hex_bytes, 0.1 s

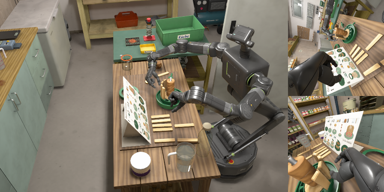R 48 1153 1436, 50 64 -59, -76 0 -65, 18, tips 16 24 124, 15 70 126, 7 43 74, -10 40 66, -21 39 60. L 123 991 1030, -53 85 -4, 8 0 -100, 16, tips 15 -25 124, 15 -69 125, 7 -43 74, -10 -40 66, -22 -39 60. Base. Camera 1286, -2 66 75, 100 4 0

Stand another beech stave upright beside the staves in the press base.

85E8CC8158487227BFD1F800800800800800800800800800800800800800800800800800800800800800D64800800800800800800800800800800800800800800800800800800
